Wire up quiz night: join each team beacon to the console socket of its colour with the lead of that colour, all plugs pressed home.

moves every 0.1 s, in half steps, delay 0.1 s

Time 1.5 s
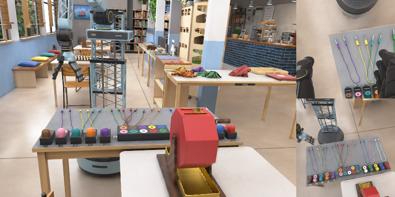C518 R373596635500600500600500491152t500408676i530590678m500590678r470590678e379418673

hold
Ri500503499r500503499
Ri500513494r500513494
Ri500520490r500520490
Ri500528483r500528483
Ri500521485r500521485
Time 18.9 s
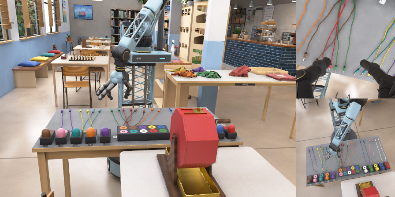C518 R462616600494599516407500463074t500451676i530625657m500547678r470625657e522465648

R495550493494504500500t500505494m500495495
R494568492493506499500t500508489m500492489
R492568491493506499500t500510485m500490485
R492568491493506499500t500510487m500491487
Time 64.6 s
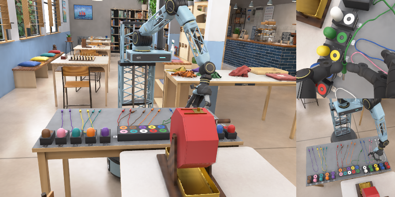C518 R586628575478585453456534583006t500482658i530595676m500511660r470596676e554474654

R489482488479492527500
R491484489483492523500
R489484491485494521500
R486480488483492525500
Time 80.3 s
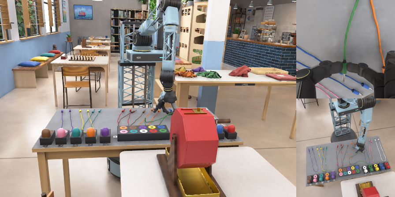C518 R547650619511599513431498573006t500482658i530607671m500511660r470609668e539473647

R500500500i500507495r500497502
hold
Rt500502499r500501499
R496488489494498500500
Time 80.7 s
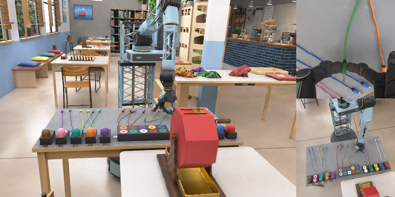C518 R547650619511599513431498573006t500482658i530611669m500511660r470605671e539472648

R492468469484494500500
R489448451476490500500
R487442441469488502500i500504497m500496498r500501500
R487446441466486503500r500500501
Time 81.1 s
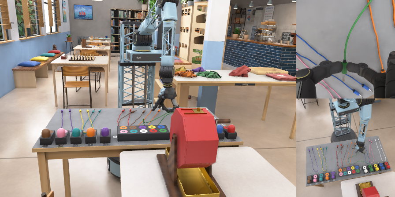C518 R545641610510600499427508568006t500482658i530611669m500511660r470607670e535464651

R487456447466486503500t500503499r500499501
R487468457470488504500t500503498i500502499m500495497r500496502
R492480469476492503500t500504498i500499500m500494497r500495503
R495484472479492503500i500498501m500493497r500493504
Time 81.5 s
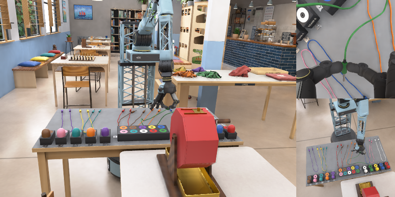C518 R542634601508597479421519558006t500482658i530611668m500511660r470604672e526458653

R493480468475490505500i500496502m500493496r500493503
R490474460469488505500t500505497i500493504m500492496r500495502
R490472457465488507500i500492505r500496502
R488474456465488507500i500492504e470500492
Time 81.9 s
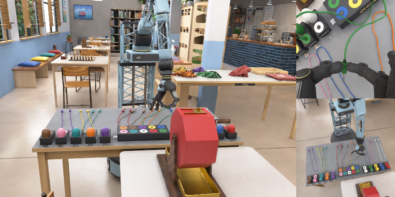C518 R541630594507593464417525549006t500482658i530606671m500511660r470597675e520456652

R491476461469490508500e484502494
R493480468475492508500e491504495
R494484471479494506500i500495502r500499500e494506495
R493484468476492506500e500508494
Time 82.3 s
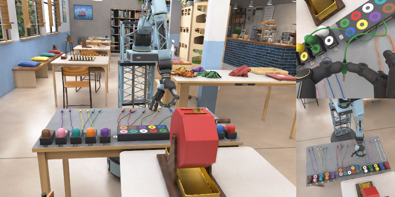C518 R538625585504584445412529537006t500482658i530598675m500511660r470595676e515457651

R491478461470490511500e507512492
R490474457465490513500m500493496e512516489
R489474454464492514500m500492496
R491478458468492512500
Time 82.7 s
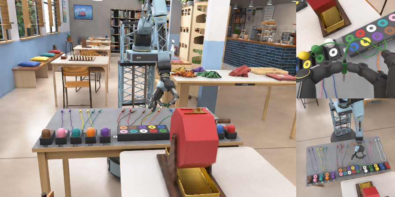C518 R536620576502570429407528525006t500482658i530595676m500511660r470594676e517459649

R493482468475494510500
R492484472478496510500
R492482469475496510500
R493480462471496512500m500493496
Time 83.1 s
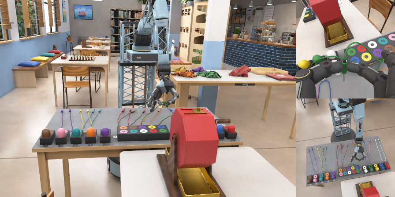C518 R535616569500557418404524516006t500482658i530595676m500511660r470594676e521463647

R488476456467496517500m500492496
R489476454466496518500
R491476455467496517500
R493482462473498513500
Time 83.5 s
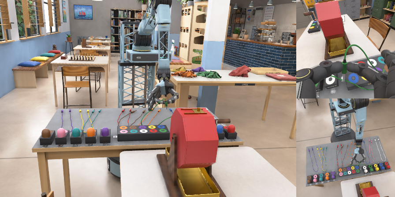C518 R532610560497538408402515509006t500482658i530595676m500511660r470594676e526470644

R492486469478498510500
R495494472480498511500
R493504465475498513500t500505498
R493528459471500515500t500504498m500493496
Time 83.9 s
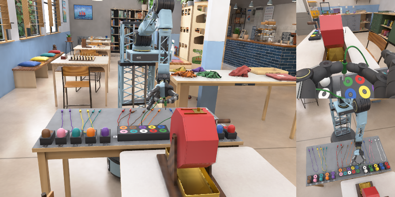C518 R531608554496526403401508506006t500482658i530595676m500511660r470594676e528475642

R496556462473500513500t500505498m500492496e538618462
R499576470477500512500
R503582479484500510500t500506497m500491495
R500578487489502506500
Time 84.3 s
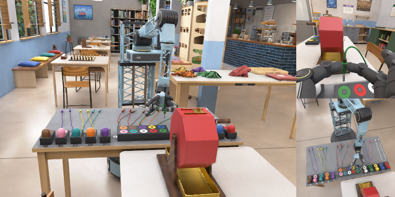C518 R530621546495508400400499505006t500482658i530595676m500511660r470594676e536502633

R501566490492502503500
R501546493495500503500t500504498m500493497
R501522496t500503499i500503498m500495498r500504498
Ri500507497r500508497
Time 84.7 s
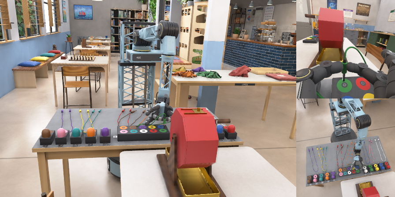C518 R530631545494503400400497506006t500482658i530595676m500511661r470595676e537515631

Ri500509496r500509496
Ri500508496r500507496
R499502502t500504498i500506497m500494497r500506497
R496508502t500508496m500489494
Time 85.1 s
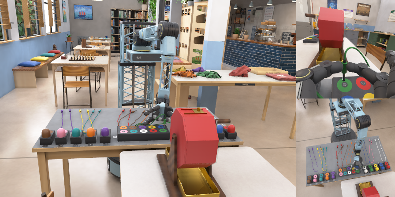C518 R530631545494503400400497506006t500482659i530605671m500511661r470605671e537514631

R493518502t500511494i500499500m500483490r500499500
R494522500t500513493i500496502m500481488r500497501
R497524500498500499500i500494503m500480488r500496502
R500522500t500513492i500492504r500493504
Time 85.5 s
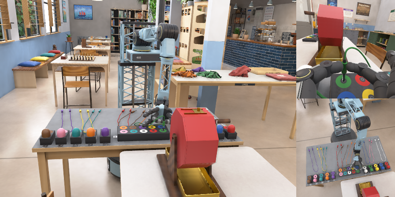C518 R529634545494503400400497506005t500482659i530604672m500511661r470604672e536517631

R499526502r500492504
R500516500i500495502m500480487e507518501
Rt500516490i500497501m500476484r500495502
Rt500518488m500473481
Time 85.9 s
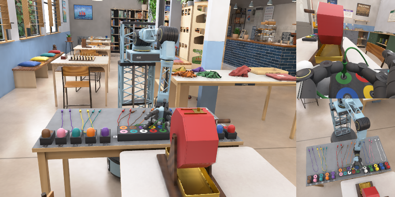C518 R529637545494503400400496506005t500482659i530596676m500511661r470599674e537521630

Rt500521486m500470477
Rt500523484m500467474r500496502
Rt500521485i500502499m500469476r500498501
Rt500513491i500512494m500482487r500509495
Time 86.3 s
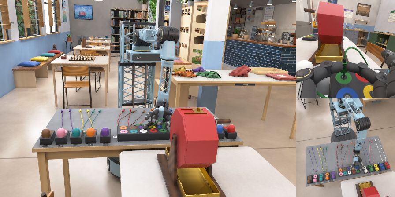C518 R529638545494503400400496506005t500482659i530595676m500511661r470599674e537521630

R500506500500500497500t500502497i500522487m500500496r500516490
R499504502t500497499i500521487m500508499r500522486
R500500500506500500500t500496499i500515490m500508499r500523484
R500494497516502503500i500510493m500508501r500520484
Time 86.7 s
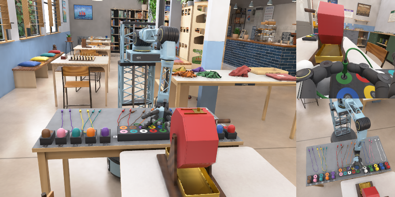C518 R529638545495504400400495505012t500481658i530618662m500516659r470618663e537521631

R500486494526504507500t500498500i500507495m500503501r500514487
R501482493530504508500r500504496
R501482493532504509500m500499500r500498502
R501484493531504510500i500501499r500497503
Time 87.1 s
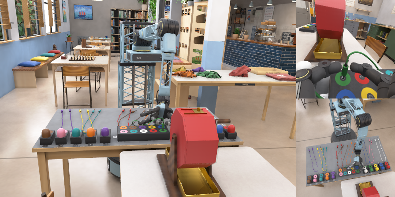C518 R529636544492520402401490506017t500479658i530624658m500520660r470628654e537510632

R501486496526502509500r500498502
R500492497
Rr500499501
hold
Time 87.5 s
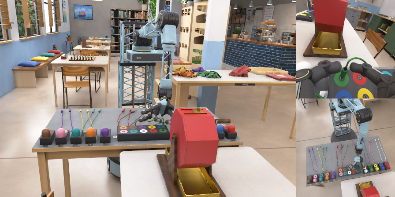C518 R529634543490533406401484506017t500479658i530623658m500519660r470625656e536499635

hold
Rt500501500m500499500
R498502499t500505500m500495500
hold
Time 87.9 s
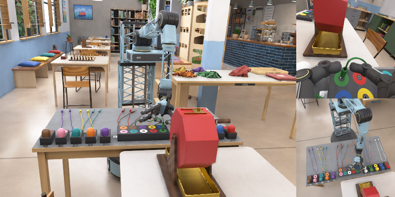C518 R529634543490533406401484506014t500480658i530623658m500518660r470625657e536499635

R499504502m500495500
Rt500504500m500495500
R500506500m500495500
R501510498t500499500m500495500
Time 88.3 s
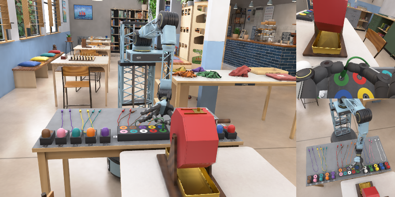C518 R529635543490533406401484506005t500484658i530623658m500512661r470625657e536499634

R502518501t500506496i500499500m500489493r500498502
R502524501t500514492i500496503m500478486r500494505
R500526500t500521487i500493505m500470477r500491507
R499530502t500522485i500494505m500466472r500492507
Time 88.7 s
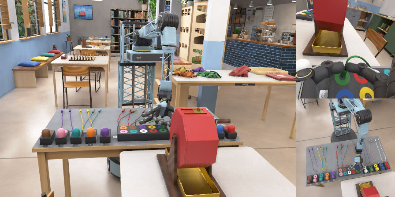C518 R530637543490533406401485506001t500486657i530617664m500510659r470621660e536501634

R499530502t500522485i500496503r500492506
R499524502502500501500i500497502m500466473r500492506
Rr500492505
Ri500497502r500492505
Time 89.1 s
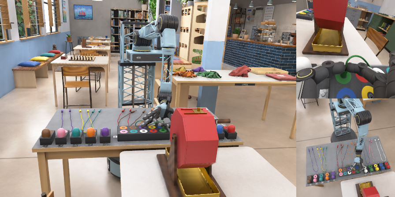C518 R530639542490533406401486506000t500487656i530609669m500510659r470610669e536504633

Ri500497502r500493504
Ri500497502r500493504
R499512504t500518488i500499500m500469477r500497501
R499502504t500507494i500508494m500484489r500509495
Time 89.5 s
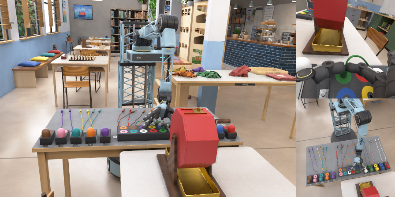C518 R530639542490533406401486506000t500487656i530606671m500510659r470602673e535504633

R499496504t500493500i500515489m500505499r500519487e513494506
R500494503t500489501i500517487m500512501r500520485e513494506
R502482510t500489502m500515502
R502462523m500511502r500510491
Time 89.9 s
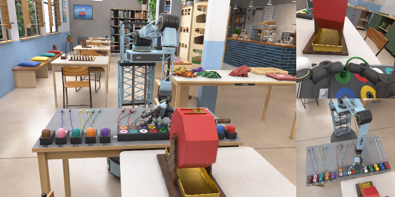C518 R530638543490534406401485505014t500480657i530622660m500517659r470617663e537503634

R503440542504502498500t500497501m500504501
R505428562511502496500r500505496
R503426576518502492500m500499500r500505496
R498430582523504488500r500503497
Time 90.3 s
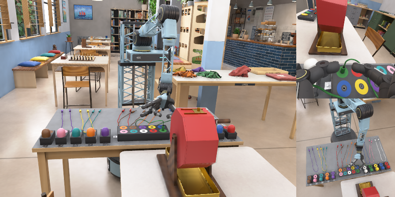C518 R531625555490540409401487505025t500475658i530624657m500523660r470624658e535484640

R490446573527504487500r500501499
R477470557530504484500r500501499
R473494537529502485500
R473506522523500488500
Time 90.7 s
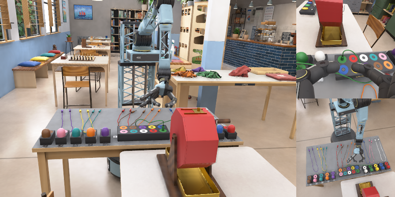C518 R528618567493556418400497506025t500475658i530625657m500523660r470623659e525466647

R474512518522500490500
R467518517525502487500
R456522520530504484500
R452524522533506483500
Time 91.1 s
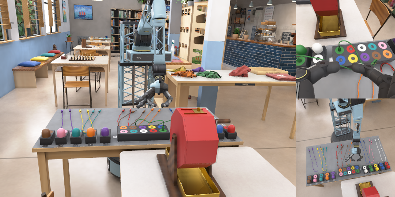C518 R523621571497568426400503507025t500475658i530625657m500523660r470623659e518462648

R459522520531504485500
R470518516525504490500
R471516515523504491500
R466520518526506491500
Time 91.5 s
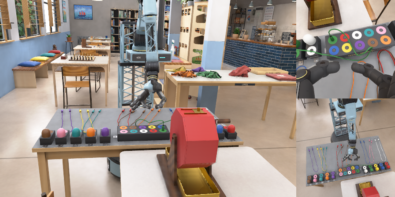C518 R515625575502580440401511512025t500475658i530625657m500523660r470623659e504459648

R459522520530508489500
R455526522532510490500
R459524520532510493500
R467518517525510495500
